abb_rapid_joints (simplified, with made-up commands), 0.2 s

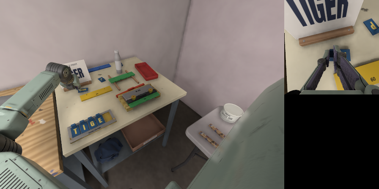R joints -33 93 87 76 101 62 -24, 961 -113 41, 53 -22 -82, -39 -92 0, 9. Torso joints 618. Camera 221 -54 515, 58 -48 -66, -64 -77 0
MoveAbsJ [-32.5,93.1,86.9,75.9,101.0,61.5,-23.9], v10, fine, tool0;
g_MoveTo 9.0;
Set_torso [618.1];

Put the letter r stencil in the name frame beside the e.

MoveAbsJ [-34.0,94.2,84.9,78.0,96.5,64.5,-17.9], v150, fine, tool0;
g_MoveTo 0.0;
